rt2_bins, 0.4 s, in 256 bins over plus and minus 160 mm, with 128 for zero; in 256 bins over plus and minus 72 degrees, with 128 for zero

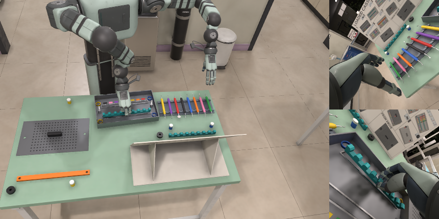R 387 -50 40, 0 1 -100, 97 -25 0, 7, tips 13 30 105, 20 50 105, 5 50 105, -8 36 47. L 415 370 146, 2 1 -100, -94 33 -1, 81, tips 13 10 103, 18 -89 104, 3 -89 105, -11 -90 102. Base. Camera 1139 -371 1048, -52 38 -77, 47 87 11

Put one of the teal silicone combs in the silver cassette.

0 128 128 120 127 129 130 255 128 128 128 128 128 128 128 128 128 128 128 128 128 128 128 128 128 128 0 128 128 128 128 128 128 128 128 128 128 128 128 128 128 128
